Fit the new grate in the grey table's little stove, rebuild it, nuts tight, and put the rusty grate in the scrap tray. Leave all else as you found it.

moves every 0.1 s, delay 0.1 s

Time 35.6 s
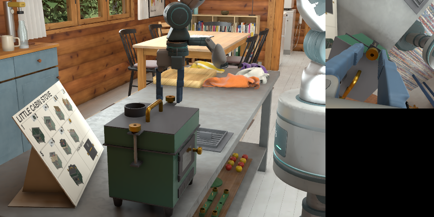C517 R511587552499600501599501485041e581459560

R495500492500561501500
R494501494499561501500
R493500496499561501500
R492500498499561501500
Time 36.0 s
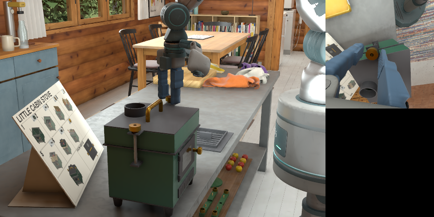C517 R509587548499600501553502415041e580460558

R491500499499561501500
R491501502499562501500
R491501504500562501500
R493501506500561500500
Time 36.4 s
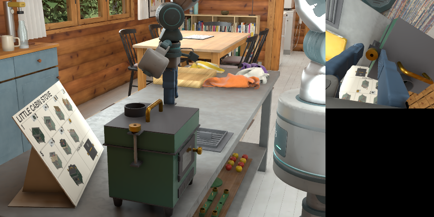C517 R505587548499600500470500405041e577461558

R495500507500561500500
R496500509500561501500
R498501509500561501500
R500501510500561501500
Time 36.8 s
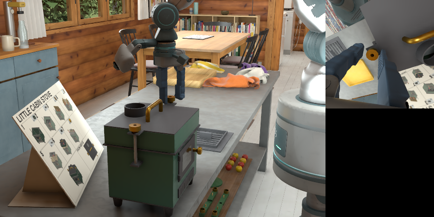C517 R502587551500600500408500461041e576462559

R501501510500561501500
R503500510500561501500
R506500508500557500500
R506500504500537500500
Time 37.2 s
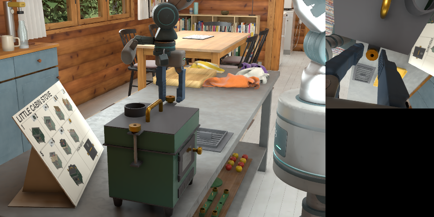C517 R502587555499600500410499544041e576462561

R505501500501515500460
R503501498
hold
hold
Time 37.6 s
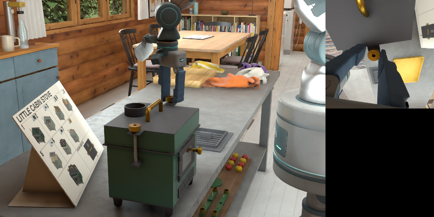C517 R504587555499600501430498571029e577461561

R501500499500496500500
R500500497500476499500
R499500495500453499500
R499500493500440499500
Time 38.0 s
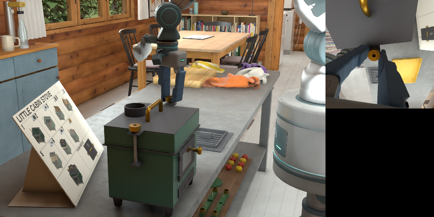C517 R504587555499600501422498562029e577462561

R501500492499438500500
R502500492499439499500
R504500493499439499500
R506500494500439499500
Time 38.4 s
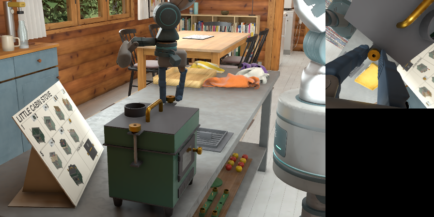C517 R503587552498600501402499482028e577462559

R507500494500438499500
R508500496500438499500
R509500497500438499500
R509500499500439499500
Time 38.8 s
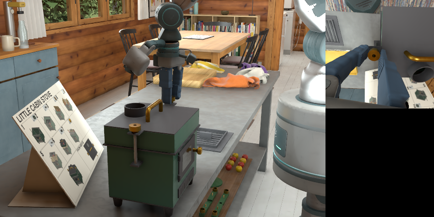C517 R505587550498600501450500413028e578461559

R509500501501439499500
R509500502501439499500
R508500504501438499500
R507500505502438499500
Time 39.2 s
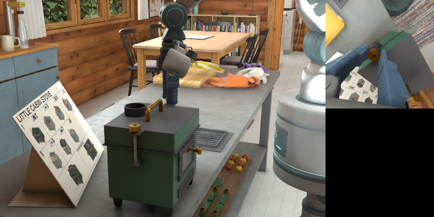C517 R508587549498600500534500406028e580460559

R506500506502438499500
R505500507502438500500
R503500508501438500500
R501499508501438500500
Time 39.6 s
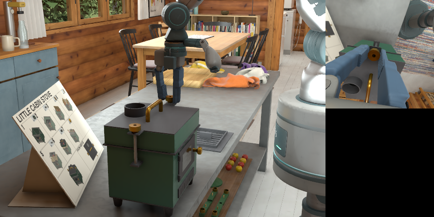C517 R510587551499600500594501465028e581459560

R500498508501438500500
R498498507501437500500
R497497506501437501500
R496498505501437501500
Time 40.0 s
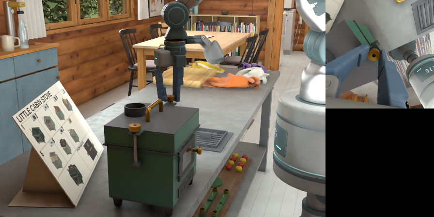C517 R510587554499600500587501550028e581459561

R495498504501442501500
R497499502501462500500
R499500501
R501500501500498501500
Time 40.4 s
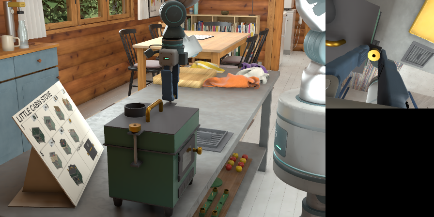C517 R508586556499600501528500596028e580460561

R501500501
hold
R501496500
R501488501500501500500
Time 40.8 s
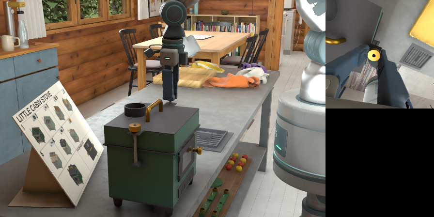C517 R508586556498600501527500596028e580459562

R504482505500509500500
R508484513500521500500
R512490521500535500500
R515497528499547500500
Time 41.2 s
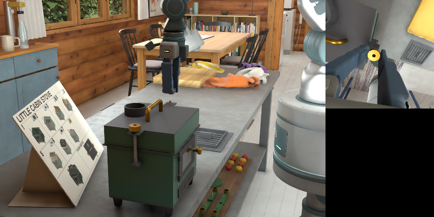C517 R509580558498600501539500592028e585457563

R517507532499555500500
R518522534500557499500
R517538533500557499500
R517554532500557500500
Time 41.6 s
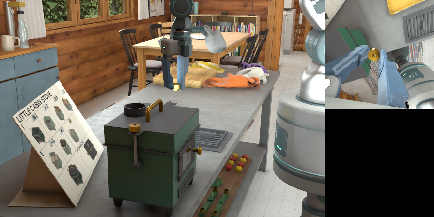C517 R515582570498600501590501543028e587456567

R516563529500550500500
R513567523500539500500
R508568514501525500500
R505568506501512501500
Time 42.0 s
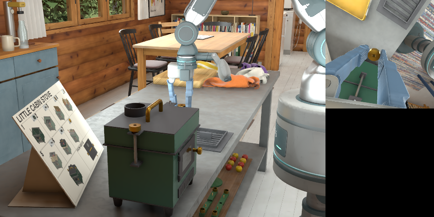C517 R521606582500600500597500475028e574464574

R502567501
R501566499
R501559499
R501547499
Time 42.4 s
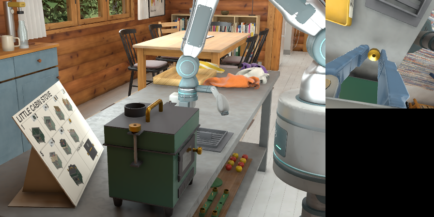C517 R522633584499600501594501465028e556481578

R500532499
R501520499
R501510499
R500504500
